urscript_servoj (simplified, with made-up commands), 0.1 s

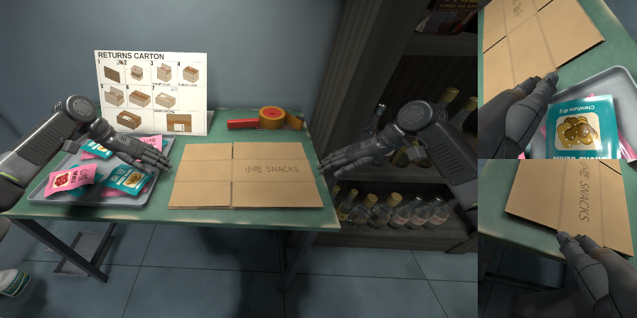R joints 67 47 -37 71 79 -93 -54, 565 -371 799, -10 -22 -97, 39 89 -24, 30, tips 55 104 74, 26 143 96, 4 154 102, -18 145 97, -40 124 85. L joints 82 38 -59 54 93 -88 -71, 613 308 789, -3 18 -98, -13 97 18, 30, tips 56 -104 74, 27 -144 97, 5 -154 102, -18 -145 97, -40 -122 85. Torso joints 179. Base. Head -2 34. Camera 169 -3 1264, 72 -3 -69, -3 -100 1
right: servoj([1.1692, 0.8214, -0.6437, 1.2342, 1.3708, -1.6312, -0.9446])
right: rq_move(176)
right: set_thumb([0.055, 0.104, 0.074])
right: set_index([0.026, 0.143, 0.096])
right: set_middle([0.004, 0.154, 0.102])
right: set_ring([-0.018, 0.145, 0.097])
right: set_little([-0.040, 0.124, 0.085])
left: servoj([1.4253, 0.6683, -1.0366, 0.9345, 1.6145, -1.5325, -1.2399])
left: rq_move(176)
left: set_thumb([0.056, -0.104, 0.074])
left: set_index([0.027, -0.144, 0.097])
left: set_middle([0.005, -0.154, 0.102])
left: set_ring([-0.018, -0.145, 0.097])
left: set_little([-0.040, -0.122, 0.085])
set_torso([0.179])
set_base([0.000, 0.000, 0.0000])
set_head([-0.0310, 0.5899])

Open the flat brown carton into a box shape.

right: servoj([1.1430, 0.8201, -0.6434, 1.2421, 1.3658, -1.6068, -0.9468])
right: rq_move(177)
right: set_thumb([0.055, 0.104, 0.075])
right: set_middle([0.004, 0.153, 0.102])
right: set_little([-0.040, 0.125, 0.084])
left: servoj([1.4001, 0.6681, -1.0306, 0.9268, 1.6154, -1.5140, -1.2579])
left: rq_move(177)
left: set_ring([-0.018, -0.144, 0.097])
left: set_little([-0.040, -0.123, 0.085])
set_base([0.000, 0.000, 0.0001])
set_head([-0.0322, 0.5902])
